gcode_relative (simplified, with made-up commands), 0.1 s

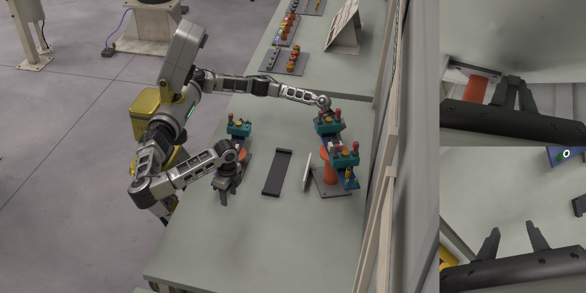R 370 -341 1022, 0 0 -100, 23 97 0, 50. L 692 168 888, 43 -65 -62, 84 55 1, 21. Base. Camera 743 -1414 2206, -26 72 -64, 95 30 -5

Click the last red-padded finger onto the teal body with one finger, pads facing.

T2 G91 G1 X-15.7 Y15.6 Z2.0 A-0.1 B0.1 C1.4 S0.2
